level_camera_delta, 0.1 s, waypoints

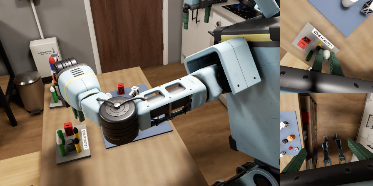R 229 424 1106, 0 100 0, 85 0 52, 110. L -266 623 730, 0 100 -1, 71 -1 -70, 18. Base. Camera 768, -3 58 81, 100 6 0

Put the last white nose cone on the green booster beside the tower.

R500500500500500500500 L417505489500499502482 B500500500
